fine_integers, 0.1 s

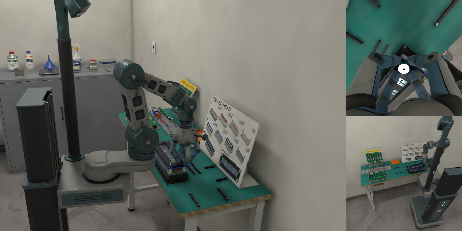R 420 35 99, 0 0 -100, -100 1 0, 30, tips 0 -24 157, 25 0 157, 0 25 157, -24 0 157. Base. Camera 92 -1200 792, 20 91 -36, 98 -20 3
41975,3453,9936,-22140,22278,-68,2996,0,-2442,15725,2456,0,15728,0,2453,15697,-2426,0,15719,0,0,0

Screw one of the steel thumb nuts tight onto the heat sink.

41958,3580,9934,-22907,21452,-42,3001,0,-2384,15729,2467,0,15724,0,2456,15692,-2373,0,15721,3,0,3
